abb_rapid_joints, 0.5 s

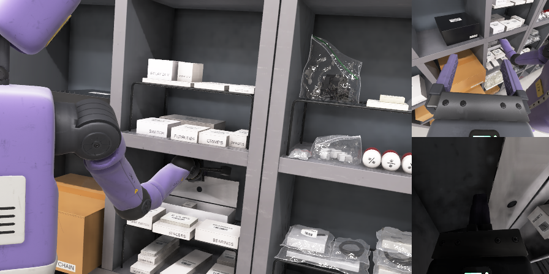R joints 28 24 47 75 9 -37 -117, 398 -565 1095, 69 -66 -30, -37 3 -93, 0. L joints 58 46 1 120 -65 72 -12, 294 104 1402, 27 -96 -8, -96 -26 -12, 68. Torso joints 500. Camera -795 -13 1420, 90 -41 -16, -40 -91 9
T_ROB_R: MoveAbsJ [28.0,23.7,46.5,74.9,8.9,-37.3,-116.5], vmax, fine, tool0;
T_ROB_R: g_MoveTo 0.0;
T_ROB_L: MoveAbsJ [58.0,46.1,1.4,120.0,-64.9,72.1,-11.9], vmax, fine, tool0;
T_ROB_L: g_MoveTo 68.0;
Set_torso [500.3];

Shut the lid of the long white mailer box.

T_ROB_R: MoveAbsJ [19.5,15.2,50.1,94.4,7.1,-50.0,-115.0], vmax, fine, tool0;
T_ROB_R: g_MoveTo 0.5;
T_ROB_L: MoveAbsJ [58.0,46.0,1.3,119.8,-64.9,72.2,-12.0], vmax, fine, tool0;
